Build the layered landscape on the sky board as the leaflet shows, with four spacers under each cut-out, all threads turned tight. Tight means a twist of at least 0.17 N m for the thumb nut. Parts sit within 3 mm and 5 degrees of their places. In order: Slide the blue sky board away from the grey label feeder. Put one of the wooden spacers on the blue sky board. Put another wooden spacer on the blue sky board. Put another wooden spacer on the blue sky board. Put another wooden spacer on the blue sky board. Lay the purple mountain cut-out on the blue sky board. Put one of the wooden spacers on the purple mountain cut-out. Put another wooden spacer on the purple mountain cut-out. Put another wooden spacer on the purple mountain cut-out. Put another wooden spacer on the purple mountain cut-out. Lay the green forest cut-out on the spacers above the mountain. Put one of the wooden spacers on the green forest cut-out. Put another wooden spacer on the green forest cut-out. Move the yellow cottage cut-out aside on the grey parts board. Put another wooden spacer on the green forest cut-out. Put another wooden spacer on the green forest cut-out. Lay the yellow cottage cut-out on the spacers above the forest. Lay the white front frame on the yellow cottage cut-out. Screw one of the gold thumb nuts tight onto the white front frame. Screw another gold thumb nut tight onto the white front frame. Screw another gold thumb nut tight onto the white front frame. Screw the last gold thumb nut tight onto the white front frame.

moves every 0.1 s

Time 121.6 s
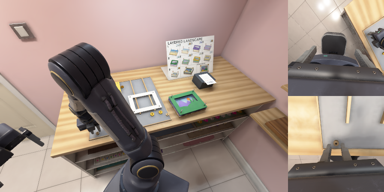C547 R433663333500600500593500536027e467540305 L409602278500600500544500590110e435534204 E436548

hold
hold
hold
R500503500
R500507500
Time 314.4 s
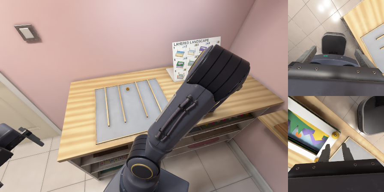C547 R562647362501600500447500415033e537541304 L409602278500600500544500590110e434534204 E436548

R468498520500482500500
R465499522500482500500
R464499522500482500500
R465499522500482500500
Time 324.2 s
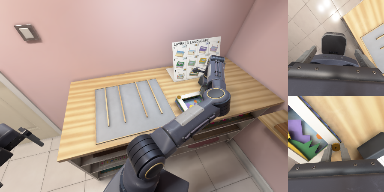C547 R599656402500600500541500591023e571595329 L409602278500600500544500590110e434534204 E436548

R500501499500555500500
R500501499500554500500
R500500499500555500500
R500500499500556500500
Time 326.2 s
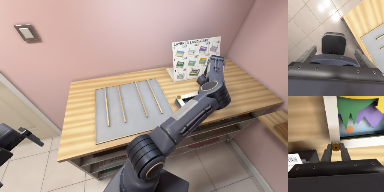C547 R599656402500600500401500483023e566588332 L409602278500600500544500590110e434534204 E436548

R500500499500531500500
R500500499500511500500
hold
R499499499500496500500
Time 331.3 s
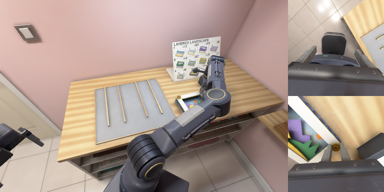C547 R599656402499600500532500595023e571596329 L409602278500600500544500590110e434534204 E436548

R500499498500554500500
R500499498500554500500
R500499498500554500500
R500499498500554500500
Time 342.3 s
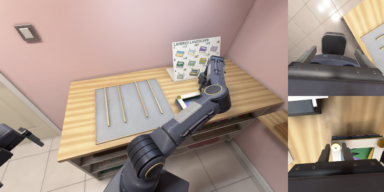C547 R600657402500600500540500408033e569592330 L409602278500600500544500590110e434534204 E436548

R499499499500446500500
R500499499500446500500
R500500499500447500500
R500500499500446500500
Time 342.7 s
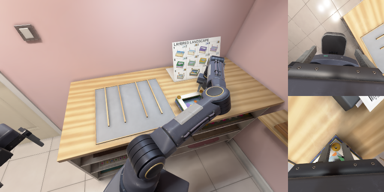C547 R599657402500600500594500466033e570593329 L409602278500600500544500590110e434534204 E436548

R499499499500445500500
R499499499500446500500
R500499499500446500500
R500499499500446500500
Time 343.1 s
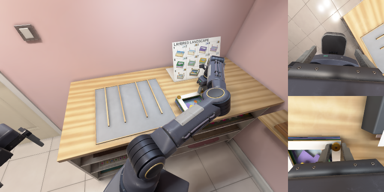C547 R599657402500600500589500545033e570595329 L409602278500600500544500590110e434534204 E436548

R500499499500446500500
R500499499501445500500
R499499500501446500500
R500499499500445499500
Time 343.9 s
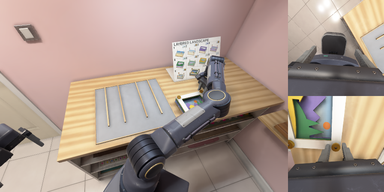C547 R599657402500600500448500585033e571598329 L409602278500600500544500590110e434534204 E436548

R500499499500449500500
R500499499500468500500
hold
R499499499501498500500
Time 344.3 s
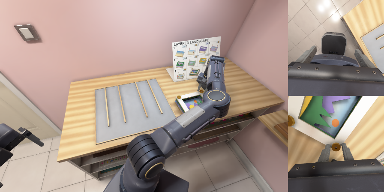C547 R599657402500600499419500559033e571598329 L409602278500600500544500590110e434534204 E436548

R499499499501500500467
hold
hold
hold
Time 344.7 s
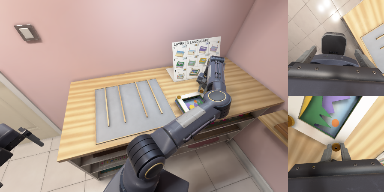C547 R599657402500600500419500559024e572598328 L409602278500600500544500590110e434534204 E436548

hold
hold
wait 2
R500499499500523500500
R500499499500546500500
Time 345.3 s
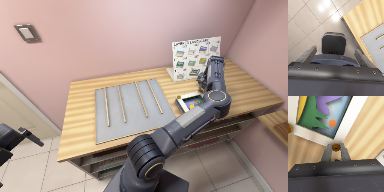C547 R599657402500600500435500576023e572598329 L409602278500600500544500590110e434534204 E436548

R500499499500553500500
R500499499500555500500
R500499499500555500500
R500499499500553500500
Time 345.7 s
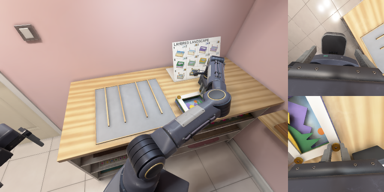C547 R599657402500600500502500600023e571597329 L409602278500600500544500590110e434534204 E436548

R500499499500554500500
R500499499500554500500
R500499499500555500500
R500499499500555500500
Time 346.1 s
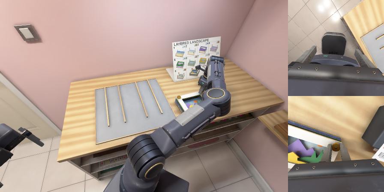C547 R599657402500600500581500559023e571595329 L409603278500600500544500590110e434534204 E436548

R500499499500554500500
R500499498500555500500
R500499498500554500500
R500499498500554500500
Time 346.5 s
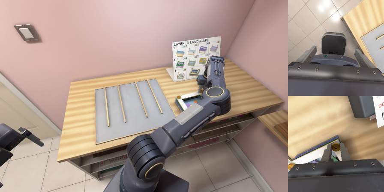C547 R599657402500600500598500481023e570594329 L409602278500600500544500590110e434534204 E436548

R500499498500555500500
R499499498500554500500
R499499498500554500500
R499499499500555500500
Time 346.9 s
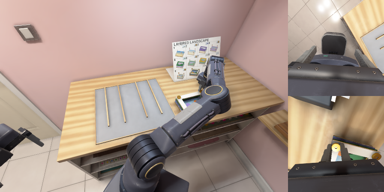C547 R600657402501600500561500421023e569592330 L409602278500600500544500590110e434534204 E436548

R499499499500554500500
R499499499500555500500
R499499499500554500500
R499499499500554500500
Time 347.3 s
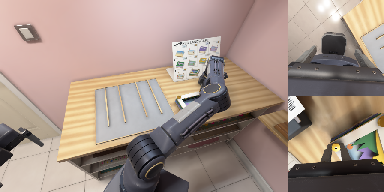C547 R599657402500600499473499404023e568591331 L409602278500600500544500590110e434534204 E436548

R499499499500555500500
R499499499500554500500
R499499499500554500500
R499499499500555500500
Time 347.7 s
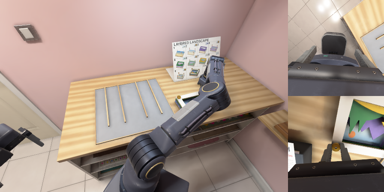C547 R599657402500600499411499454023e567590331 L409602278500600500544500590110e434534204 E436548

R499499499500554500500
R499499499500550500510
R499499500500532500500
R500499500500511500500
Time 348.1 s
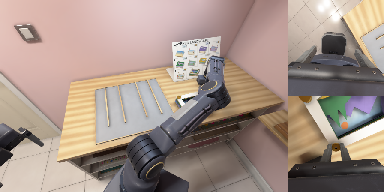C547 R599657402499600500401499511027e566588332 L409602278500600500544500590110e434534204 E436548

hold
hold
hold
R499499498500496500500
R499499498500477500500
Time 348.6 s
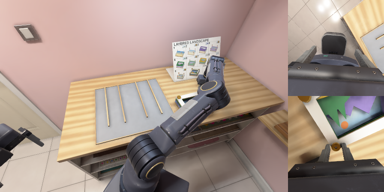C547 R599657402499600500401499511033e566588332 L409602278500600500544500590110e434534204 E436548

R500499499500456500500
R500499499500447500500
R500499499501446500500
R500499498500446500500
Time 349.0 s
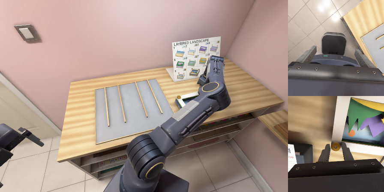C547 R599657402500600500419500441033e567590331 L409602278500600500544500590110e434534204 E436548

R500499499500446500500
R500499500500446500500
R501499499500446500500
R500499499500446500500
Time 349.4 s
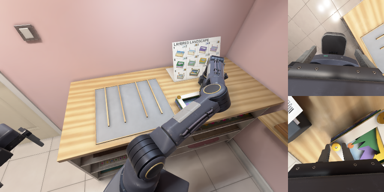C547 R599657402500600500488500401033e568591330 L409602278500600500544500590110e434534204 E436548

R500499499500445500500
R499499499500446500500
R499500499500446500500
R500500498500446500500
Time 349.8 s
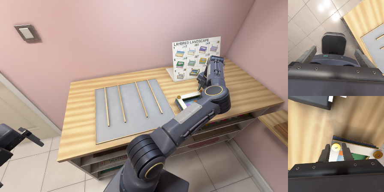C547 R599657402501600500564500424033e569593330 L409602278500600500544500590110e434534204 E436548

R500499499500445500500
R499499499500446500500
R499499499500445500500
R500499499500445500500
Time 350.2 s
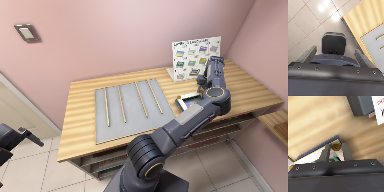C547 R599657402500600500600500497033e570594329 L409602278500600500544500590110e434534204 E436548

R500499499500447500500
R499499499500445500500
R500499499500446500500
R500499499500446500500
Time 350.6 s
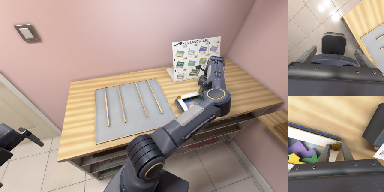C547 R599657402500600500571500571033e571596329 L409602278500600500544500590110e434534204 E436548

R500499500500446500500
R500499499501446500500
R499499499501446500500
R500499499500444500500
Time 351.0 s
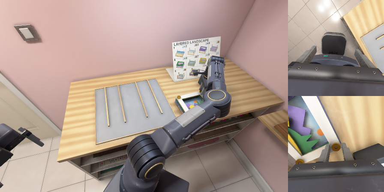C547 R599657402499600500497500600033e571597329 L409602278500600500544500590110e434534204 E436548

R500499499500445500500
R499499499500446500500
R499499499500450500500
R500499499500469500500
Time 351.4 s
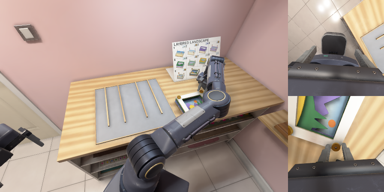C547 R599657402499600499426500567033e571598329 L409602278500600500544500590110e434534204 E436548

R500499499
hold
R499499499501500500467
hold
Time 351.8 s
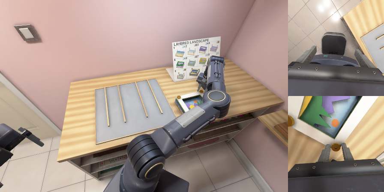C547 R599657402499600500419500559033e572598329 L409602278500600500544500590110e434534204 E436548

R500499499
hold
hold
hold
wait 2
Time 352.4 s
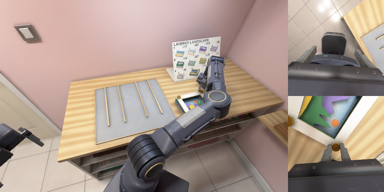C547 R599657402499600500419500559023e572598329 L409602278500600500544500590110e434534204 E436548

R500499499500522500500
R500499499500544500500
R500499499500551500500
R500499499500552500500
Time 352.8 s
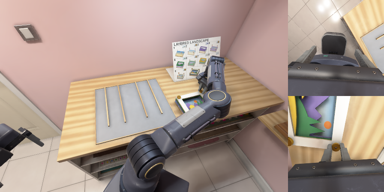C547 R599657402499600500451499587023e571598329 L409603278500600500544500590110e434534204 E436548

R500499499500552500500
R500499499500551500500
R500499499500551500500
R500499499500552500500
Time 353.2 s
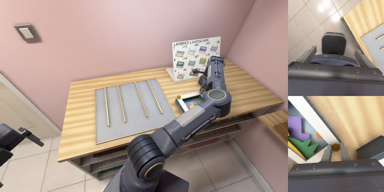C547 R599657402500600501536499593023e571596328 L409603278500600500544500590110e434534204 E436548

R500499499500551500500
R500499499500551500500
R500499498500552500500
R500499498500552500500
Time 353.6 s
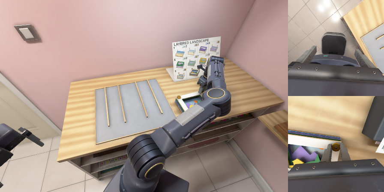C547 R599657402500600501591499542023e571595329 L409602278500600500544500590110e434534204 E436548

R500499498500553501500
R500499499500552501500
R499499499500552500500
R499499499500553500500
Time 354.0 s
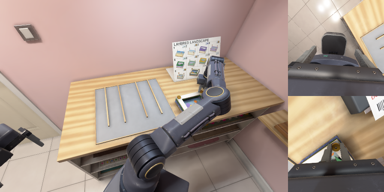C547 R600657402500600500597500475023e570593329 L409602278500600500544500590110e434534204 E436548

R499499499500552500500
R499499499500551500500
R499499499500551500500
R499499499500551500500
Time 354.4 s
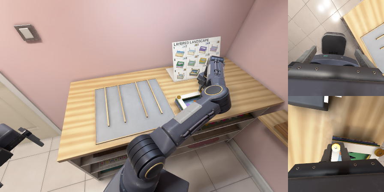C547 R600657402501600500542500409023e569592330 L409602278500600500544500590110e434534204 E436548

R499499499500551500500
R499499499500552500500
R499499499500552500500
R499499499500549500500
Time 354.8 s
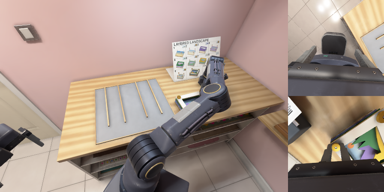C547 R600657402501600500476500403023e568591331 L409602278500600500544500590110e434534204 E436548

R499499499500531500500
R499499499500511500500
hold
hold
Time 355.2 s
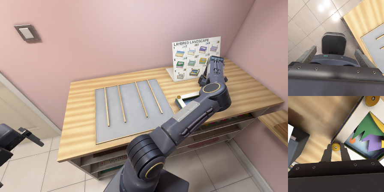C547 R599657402501600500443500418023e568590331 L409602278500600500544500590110e434534204 E436548

R499499499500502501510
hold
R499499499500501500500
R500499499
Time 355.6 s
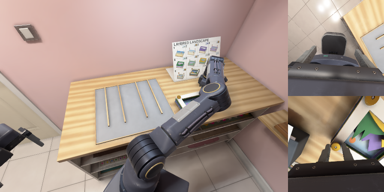C547 R599657402500600500442500418033e568590331 L409602278500600500544500590110e434534204 E436548

hold
hold
hold
hold
R500492499
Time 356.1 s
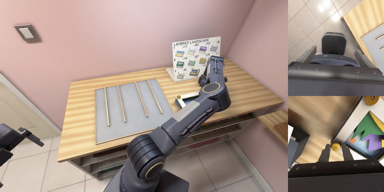C547 R599657402500600500442500419033e568590331 L409602278500600500544500590110e434534204 E436548

R500484499
R499472499
R499461498
R496453495
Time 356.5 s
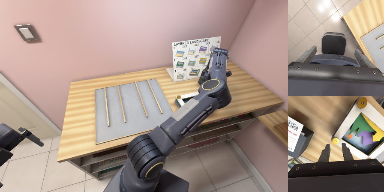C547 R599643402500600500442500419033e566586331 L409602278500600500544500590110e434534204 E436548

R492454490500499500527
R490468487500493500500
R488484485500487500500
R488492486500484501500
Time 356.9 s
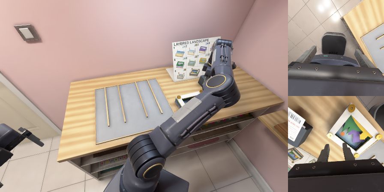C547 R595632397501600500451500413037e565576325 L409603278500600500544500590110e434534204 E436548

R490494487500483501500
R490496486500482500500
R488497485500481500500
R487497484500481500500e498486484
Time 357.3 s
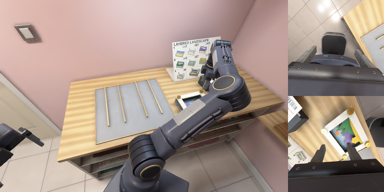C547 R590630391500600500479500402060e565570317 L409602278500600500544500590110e434534204 E436548

R486498483500482500500
R486499483500483500500
R488499485500485501500
R491499489499489501500
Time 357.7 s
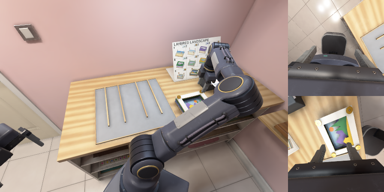C547 R584630384500600500504500400060e564564309 L409602278500600500544500590110e434534204 E436548

R494499492500493500500
R497499496500497500500
hold
hold
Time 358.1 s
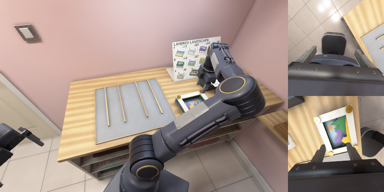C547 R583630383500600500508500400060e564563308 L409602278500600500544500590110e434534204 E436548

R500500499500500500500
hold
hold
hold
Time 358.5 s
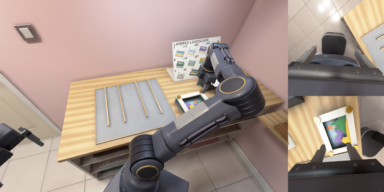C547 R583630383500600500508500400060e564563308 L409602278500600500544500590110e434534204 E436548

hold
hold
hold
hold
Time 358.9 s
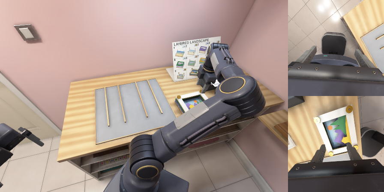C547 R583630383500600500508500400060e564563308 L409602278500600500544500590110e434534204 E436548

done
